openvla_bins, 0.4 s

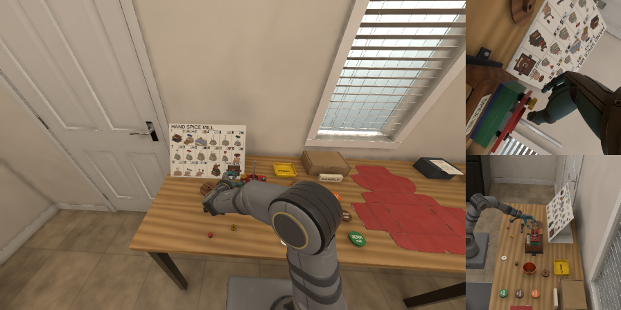R 29 101 692, 79 -5 61, -54 -52 66, 32, tips 13 9 104, 13 70 105, 5 37 62. Base. Camera 662, 0 -78 -63

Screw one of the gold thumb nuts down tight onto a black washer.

131 128 131 128 128 129 76 128 133 128 128 124 128 128 128 128 128 128 128
